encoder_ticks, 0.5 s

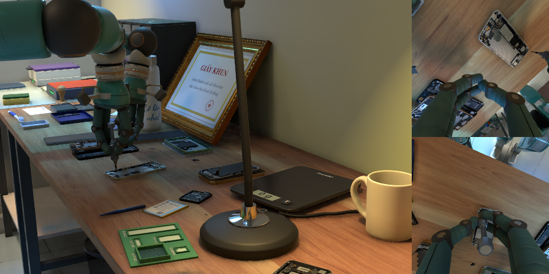R joints 109 56 -79 100 92 -83 -46, 513 -116 76, 0 0 -100, -41 91 0, 4, tips 0 -11 145, 12 10 146, -12 11 145. L joints 108 27 -70 47 -81 95 -95, 581 20 56, -28 -12 -95, -70 -65 29, 0, tips 0 4 144, 12 -4 146, -12 -4 146. Torso joints 382. Base. Camera 172 -1256 391, 43 87 -25, 90 -45 -2
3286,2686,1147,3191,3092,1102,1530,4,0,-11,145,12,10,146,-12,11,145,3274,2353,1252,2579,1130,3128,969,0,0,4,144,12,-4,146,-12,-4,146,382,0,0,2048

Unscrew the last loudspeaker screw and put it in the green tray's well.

3292,2685,1139,3192,3096,1107,2217,0,0,9,134,12,-6,138,-12,-6,138,3274,2352,1252,2578,1130,3128,969,0,0,3,144,12,-3,146,-12,-4,145,382,0,0,2048
